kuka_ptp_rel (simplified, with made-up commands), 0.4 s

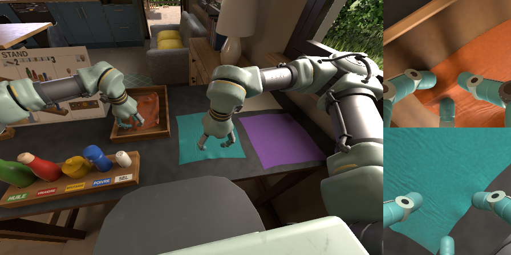R joints 97 38 -89 133 -125 110 61, 381 -137 69, 13 0 -99, -99 1 -13, 61, tips 0 -38 147, 33 19 147, -34 19 147. L joints 94 34 -97 95 -123 94 33, 565 160 25, 17 -3 -99, 99 0 17, 28, tips 0 22 146, 20 -11 146, -18 -11 146. Torso joints 237. Base. Head -10 48. Camera 103 -14 471, 66 -12 -75, -17 -98 0

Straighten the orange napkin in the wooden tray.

R: GRIP(60.5)
L: PTP_REL {A1 -0.13, A2 -0.21, A3 0.03, A4 0.43, A5 -0.22, A6 0.03, A7 0.65}
L: GRIP(15.9)
L: SET_thumb({thumb_x 0.0, thumb_y -5.6, thumb_z -2.2})
L: SET_index({index_x -4.1, index_y 3.1, index_z -2.5})
L: SET_middle({middle_x 5.2, middle_y 2.6, middle_z -2.7})
